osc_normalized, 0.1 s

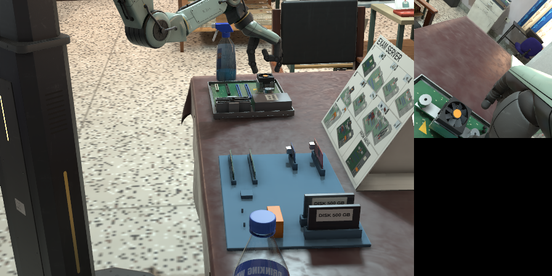R 701 -35 880, -1 -5 -100, 74 -67 3, 33, tips 19 21 149, 19 93 150, 8 53 89, -14 48 80. Base. Camera -669 -1157 1398, 64 66 -40, 71 -70 -2

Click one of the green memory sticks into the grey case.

[-0.113, -0.086, 0.015, 0.000, -0.008, -0.025, 0.68, -0.001, 0.019, 0.000, 0.002, -0.022, 0.000, 0.000, 0.000, 0.000, 0.000, 0.000, 0.000, 0.000, 0.000, 0.000]
